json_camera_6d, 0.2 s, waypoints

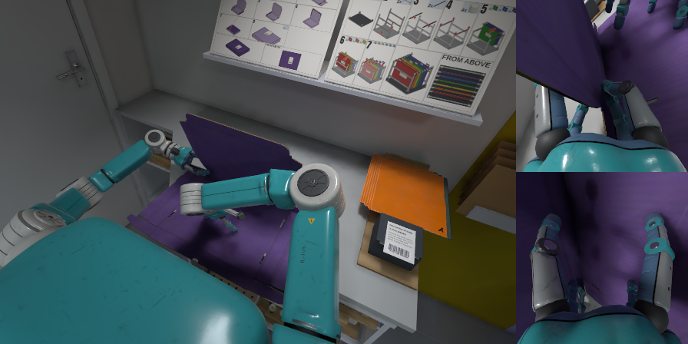R -97 110 815, 24 21 95, -90 41 14, 126, tips 0 -73 123, 76 0 122, 0 74 123, -73 0 123. L -178 -6 921, 88 48 -5, -33 53 -78, 21, tips 0 6 122, 42 0 123, 0 -28 122, -7 0 123. Base. Camera 678, 6 -74 -67
{"right": {"position": [-0.097, 0.110, 0.815], "rotation": [0.359, 0.887, -0.289, -0.901, 0.410, 0.140], "gripper": 0.126, "thumb": [0.000, -0.073, 0.123], "index": [0.076, 0.000, 0.122], "middle": [0.000, 0.074, 0.123], "ring": [-0.073, 0.000, 0.123]}, "left": {"position": [-0.178, -0.006, 0.921], "rotation": [0.350, -0.697, -0.626, -0.333, 0.532, -0.778], "gripper": 0.021, "thumb": [0.000, 0.006, 0.122], "index": [0.042, 0.000, 0.123], "middle": [0.000, -0.028, 0.122], "ring": [-0.007, 0.000, 0.123]}, "base": [0.000, 0.000, 0.000]}

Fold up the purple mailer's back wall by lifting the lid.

{"right": {"position": [-0.098, 0.109, 0.805], "rotation": [0.364, 0.893, -0.265, -0.895, 0.414, 0.165], "gripper": 0.126, "thumb": [0.000, -0.073, 0.123], "index": [0.061, 0.000, 0.127], "middle": [0.000, 0.066, 0.126], "ring": [-0.073, 0.000, 0.123]}, "left": {"position": [-0.178, -0.003, 0.924], "rotation": [0.336, -0.675, -0.656, -0.345, 0.560, -0.753], "gripper": 0.016, "thumb": [0.000, 0.003, 0.121], "index": [0.035, 0.000, 0.122], "middle": [0.000, -0.027, 0.122], "ring": [-0.002, 0.000, 0.120]}, "base": [0.000, 0.000, 0.000]}
